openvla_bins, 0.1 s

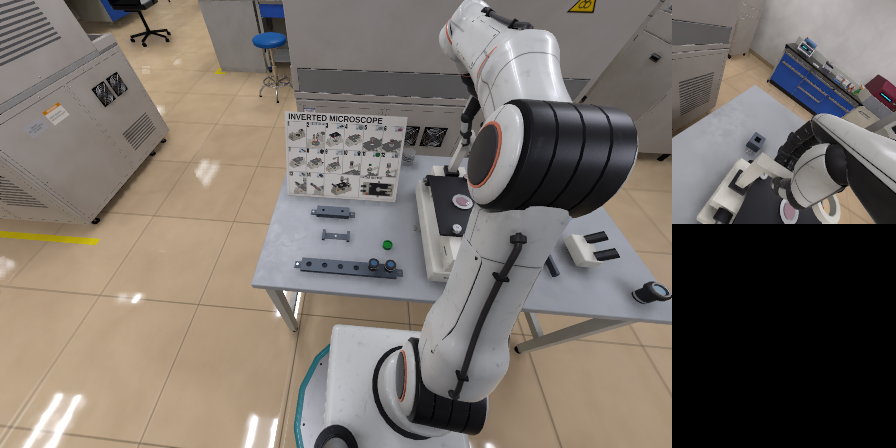R 394 -240 703, 0 58 82, 100 7 -5, 16, tips 21 48 176, 33 85 178, 9 85 177, -14 61 79, -31 59 72. Base. Camera 1435, 0 -60 -80

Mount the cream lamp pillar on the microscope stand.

128 129 130 128 128 128 2 128 128 128 128 128 128 128 128 128 128 128 128 128 128 128 128 128 128
